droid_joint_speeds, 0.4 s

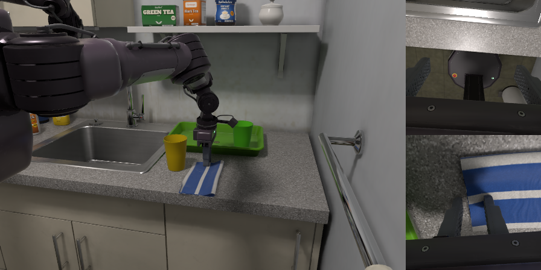R joints 92 25 -122 42 -69 23 19, 635 -325 14, 0 0 -100, -100 -4 0, 27. L joints 130 14 -117 90 -75 39 162, 497 52 253, 0 0 -100, 0 -100 0, 110. Torso joints 792. Camera -291 -530 441, 92 22 -33, 23 -97 0

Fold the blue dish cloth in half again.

[0.03, 0.14, 0.06, 0.25, 0.00, -0.14, 0.09, 1.00, 0.00, 0.00, 0.00, 0.00, 0.00, 0.00, 0.00, 0.00, 0.000]
